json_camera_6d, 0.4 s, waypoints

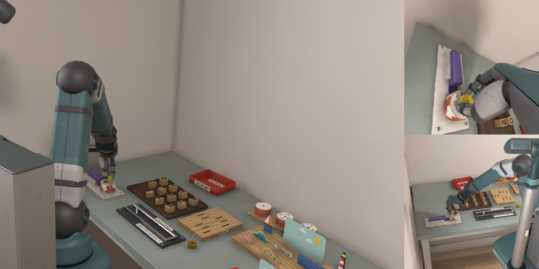R -332 151 1718, 0 94 33, -4 -33 94, 16, tips 22 32 124, 22 64 126, 3 61 125. Camera 1589, 8 -94 -33
{"arm": {"position": [-0.332, 0.151, 1.718], "rotation": [-0.999, 0.008, -0.036, -0.037, -0.331, 0.943], "gripper": 0.016, "thumb": [0.022, 0.032, 0.124], "index": [0.022, 0.064, 0.126], "middle": [0.003, 0.061, 0.125]}}

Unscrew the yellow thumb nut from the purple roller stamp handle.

{"arm": {"position": [-0.334, 0.153, 1.718], "rotation": [-0.947, 0.254, -0.198, -0.278, -0.336, 0.900], "gripper": 0.001, "thumb": [0.012, 0.057, 0.114], "index": [0.020, 0.045, 0.119], "middle": [0.004, 0.053, 0.121]}}
